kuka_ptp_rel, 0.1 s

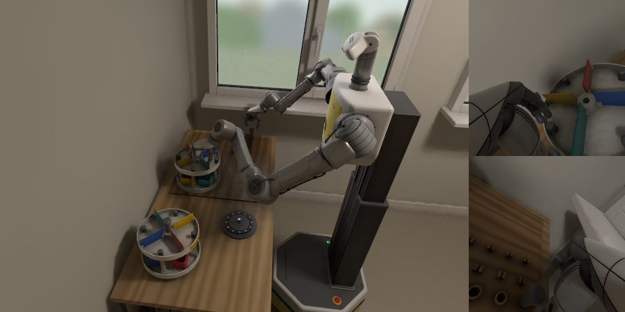R joints -7 82 -35 111 17 -38 81, 468 -555 117, 0 0 -100, 95 -30 0, 34, tips 13 16 134, 16 85 135, 7 47 81, -11 44 72. L joints 46 11 -52 90 10 -86 61, 680 -40 204, 3 0 -100, -100 6 -3, 53, tips 13 -16 134, 25 -85 135, 7 -86 135, -11 -43 72. Torso joints 811. Base. Camera 394 1145 1129, 9 -80 -59, -99 -12 2

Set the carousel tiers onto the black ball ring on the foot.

R: GRIP(34.0)
L: PTP_REL {A1 2.40, A2 -2.72, A3 -0.10, A4 -5.01, A5 0.53, A6 1.12, A7 0.56}
L: GRIP(53.4)
